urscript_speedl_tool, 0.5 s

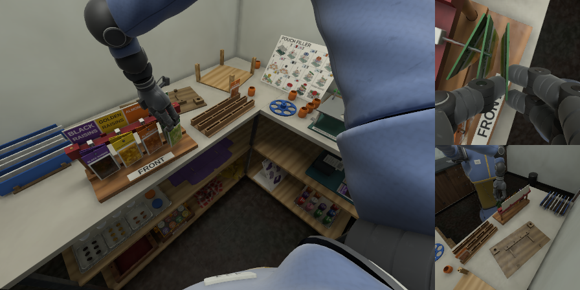R -190 447 521, 13 98 15, 83 -2 -56, 0, tips 0 -12 176, 15 8 178, -15 8 178. Base. Camera 634, 0 74 68, 100 0 0

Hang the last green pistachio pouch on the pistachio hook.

speedl(in_tool([0.006, -0.020, 0.000, -0.07, -0.01, 0.04]), a=5)
rq_move(255)
set_thumb([0.000, 0.000, 0.000])
set_index([0.000, 0.000, 0.000])
set_middle([0.000, 0.000, 0.000])
set_base([0.000, 0.000, 0.000])
